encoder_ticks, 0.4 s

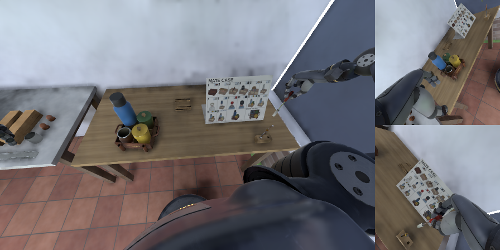R joints 91 119 -85 103 100 -60 -16, 324 -613 345, 0 0 -100, 100 -3 0, 2, tips 15 37 124, 24 53 125, 6 56 125, -10 42 56, -22 42 51. L joints 113 87 -99 104 115 -72 -33, 454 389 401, 0 -1 -100, -64 77 -1, 56, tips 15 -11 125, 24 -82 125, 6 -82 125, -10 -40 66, -21 -40 59. Torso joints 747. Base. Head -24 54. Camera 116 -30 712, 54 -24 -81, -41 -91 0
3087,3401,1076,3225,3190,1366,1870,2,15,37,124,24,53,125,6,56,125,-10,42,56,-22,42,51,3330,3036,925,3232,3356,1232,1669,56,15,-11,125,24,-82,125,6,-82,125,-10,-40,66,-21,-40,59,747,0,0,2048,1775,2663

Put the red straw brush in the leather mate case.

3075,3305,1063,3295,3180,1394,1892,0,16,47,121,22,48,124,6,51,123,-11,42,56,-21,41,52,3331,3036,926,3232,3357,1230,1670,56,16,-11,125,24,-82,125,6,-82,125,-10,-40,66,-21,-40,59,746,0,0,2048,1775,2663
